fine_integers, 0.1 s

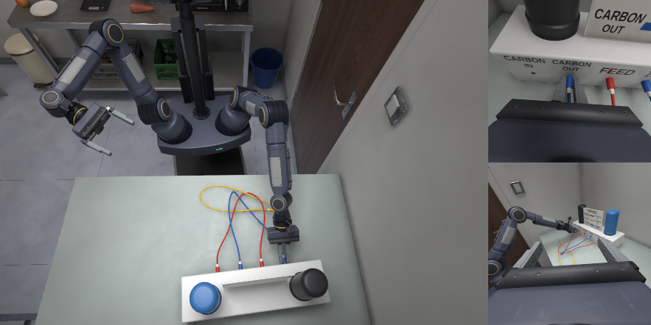R 343 -265 389, 57 80 -18, 80 -59 -8, 110. L 754 220 54, 80 -7 -59, -8 -100 0, 13. Base. Camera 881 -1 1130, -45 12 -88, 19 98 4
34311,-26482,38925,-18400,-8488,-14675,11000,75442,21952,5416,27635,-1087,14036,1341,0,0,0

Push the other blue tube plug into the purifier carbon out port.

34344,-26485,38915,-18400,-8493,-14676,11000,76747,21848,5553,27566,-1069,14274,28,27,0,-1
